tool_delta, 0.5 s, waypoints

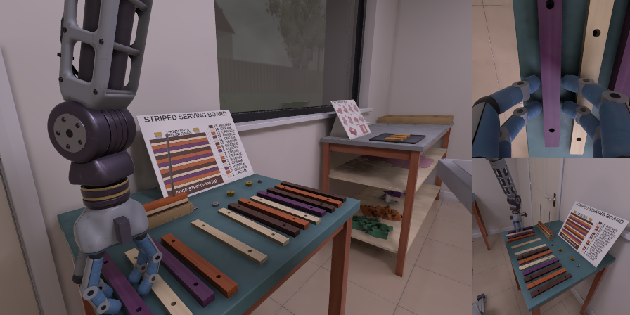R -188 277 309, 0 100 0, 70 0 71, 25, tips 18 -20 146, 18 21 146, -18 21 146, -18 -20 146. Base. Camera 1132, -1 23 97, 100 4 0

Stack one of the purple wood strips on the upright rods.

R500500501500500500477t500523490i500469486m500469486r500532485 B500500500
